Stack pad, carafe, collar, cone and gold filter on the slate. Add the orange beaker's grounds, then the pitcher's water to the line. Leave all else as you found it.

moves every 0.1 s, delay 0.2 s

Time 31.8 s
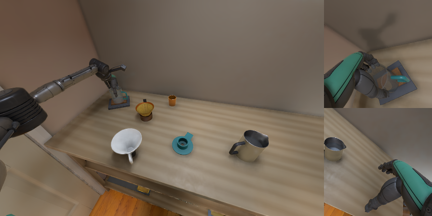C540 R625564271500600501528499596096t515488623i521606624m504606625r487607622l472604602e599504166 L427598411501600501524501403070t515500625i521415626m504414625r487421622l472414609e410547304 E515533

Lt501508498r500485500l500491497
Lt500504499r500489500l500495498
Lt500499500i500499500r500494500
Lt500497501
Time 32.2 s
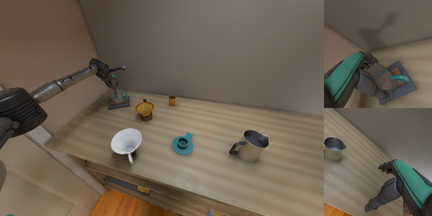C540 R625564271500600501528499596096t515488623i521606624m504606625r487607622l472604602e599504166 L427598411501600501524501403090t515508624i521403626m504404625r487407622l472404607e410547304 E515533

Lt500496501
Lt500496500
hold
hold
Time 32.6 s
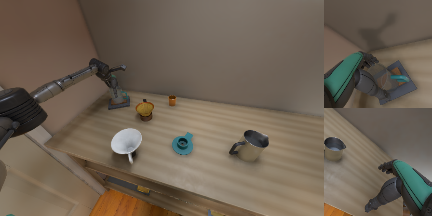C540 R625564271500600501528499596096t515488623i521606624m504606625r487607622l472604602e599504166 L427598411501600501524501403089t515506625i521402626m504403625r487402622l472402606e410547304 E515533

L500496500
L500491500t500501500
L500485500
L501480499
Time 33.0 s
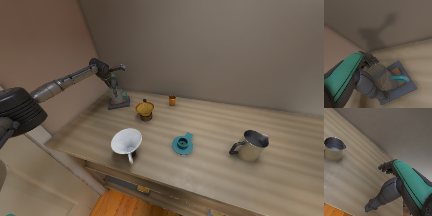C540 R625564271500600501528499596096t515488623i521606624m504606625r487607622l472604602e599504166 L427597411501600501523501403087t515504624i521402626m504403625r487402622l472402606e410547304 E515533

L505476495
L511476490t500497500i500502500m500503500r500502500l500502501
L519479483500501500500t500495500i500504500m500505500r500504500l500504502
L526485477t500495500m500505500r500504500e486494490
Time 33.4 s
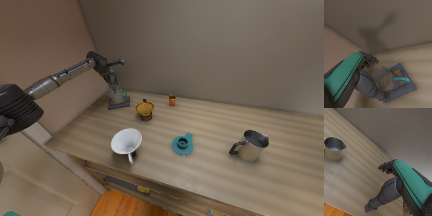C540 R625564271500600501528499596096t515488623i521606624m504606625r487607622l472604602e599504166 L428589410501600501524501403087t515504624i521402626m504403625r487402622l472402606e409544304 E515533

L534493470500502500500t500496500i500504500r500504500e486495491
L540499465i500501500r500503500e487498490
L543503461499502500500t500491500i500504500m500503500e490500492
L544505460t500499500i500499500m500501500
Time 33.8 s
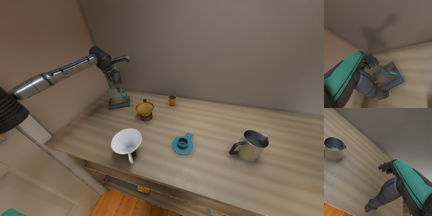C540 R625564271500600501528499596096t515488623i521606624m504606625r487607622l472604602e600504166 L439584400501600502522502402076t515498624i521407626m504408625r487407622l472406608e403542301 E515533

L545506460499502500500t500502500i500501500
L545506460499502500500t500504500
L545507461499502500500
L545507461499502499500e506501505
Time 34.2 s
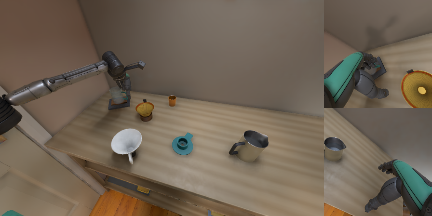C540 R625564271500600501528499596096t515488623i521606624m504606625r487607622l472604602e600504166 L457586384500600502520502402073t515497625i521408626m504409625r487408622l472406608e400543299 E515533

L545508461499502500500
L544509460499502500500
L544511461499502500500
L543511461
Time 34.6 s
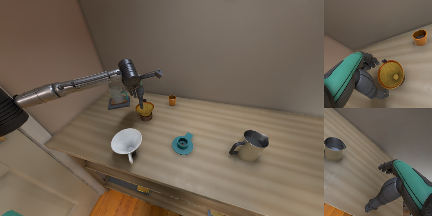C540 R625564271500600501528499596096t515488623i521606624m504606625r487607622l472604602e600504166 L475589367500600501517501402074t515497625i521409626m504409625r487408622l472406608e403543300 E515533

L544512461499502500500e524505514
L544513461e528505515
L544512462500502500500e532506515
L543513462500502500500
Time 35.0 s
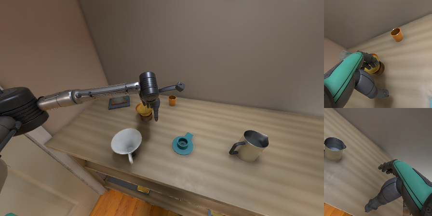C540 R625564271500600501528499596096t515488623i521606624m504606625r487607622l472604602e599504166 L492594351501600501515501401074t515497625i521409626m504409625r487408622l472406608e411546305 E515533

L542513463500502500500
L540513464499502500500
L534511469
L528509475e529506505
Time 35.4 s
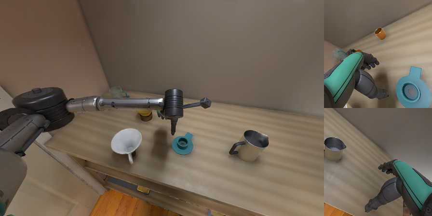C540 R625564271500600501528499596096t515488623i521606624m504606625r487607622l472604602e599504166 L509599336500600501513501401074t515497625i521409626m504409625r487408622l472406608e425550310 E515533

L519506483500501500500
L512504489
L506502494
hold
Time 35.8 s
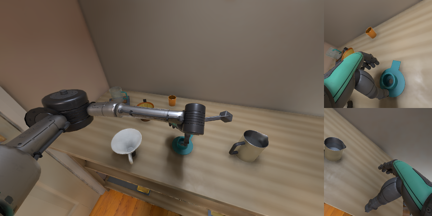C540 R625564271500600501528499596096t515488623i521606624m504606625r487607622l472604602e599504166 L519602327500600500511500401074t515497625i521409626m504409625r487408622l472406608e437553312 E515533

hold
hold
L500502500
L500506501t500498500i500501500m500503500r500502500l501502501
L500512501t500496500i500504500m500505500r500504500l501504502
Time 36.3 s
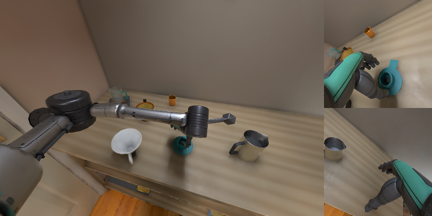C540 R625564271500600501528499596096t515488623i521606624m504606625r487607622l472604602e599504166 L520603325500600500511500401074t515497625i521409626m504409625r487408622l472406608e439554312 E515533

L500516500t500496500m500504500r500504500
L500519500t500497500i500503500r500503500l500503501
L500518500t500496500i500501500m500501500r500506500l499504500
L500514500t500499500m500502500r500502500l499499500
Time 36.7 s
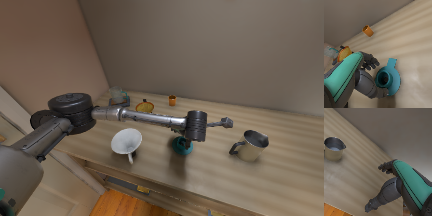C540 R625564271500600501528499596096t515488623i521606624m504606625r487607622l472604602e599504166 L520608326500600500511500401066t515494625i521412626m504413625r487412622l473412609e439556312 E515533

L500509499t500496500i500504500m500505500r500505500l500500499
Lt500496500m500505500r500505500
L500501500t500496500i500504500m500505500l500502499
Lt500496500i500504500l500504500
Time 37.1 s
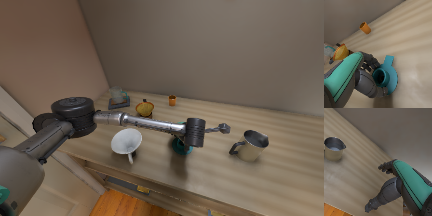C540 R625564271500600501528499596096t515488623i521606624m504606625r487607622l472604602e599504166 L520613326500600500511500401060t515491625i521415626m504417625r487417622l473414610e439558311 E515533

Lt500496500i500505500m500505500r500505500l500505500
Lt500496500i500504500m500505500r500505500l500505500
Lt500496500i500505500m500505500r500505500l500504500
Lt500496500i500505500m500505500r500506500l500504500
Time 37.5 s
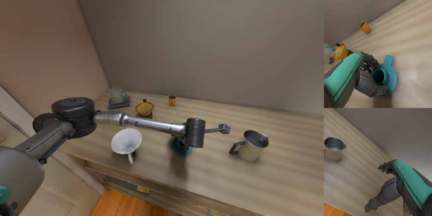C540 R625564271500600501528499596096t515488623i521606624m504606625r487607622l472604602e599504166 L520614326500600500511500401049t515486625i521421626m504422625r487422622l473419609e439559311 E515533

Lt500501500i500506500m499500500r500506500l500504500
Li500506500m500499500r500506500l500504500
Lt500495499i500502499m500502499r500503500l500506500
Lt501485498i500504499m500504499
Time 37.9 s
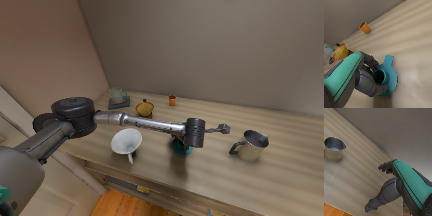C540 R625564271500600501528499596096t515488623i521606624m504606625r487607622l472604602e599504166 L520613326500600500511500401045t515486625i521426626m504425626r487430622l473424609e439559311 E515533

Lt501478496i500508498m500506499
Lt501479496i500511498m500506499
Lt501480496i500512498m501508498l500501500
hold
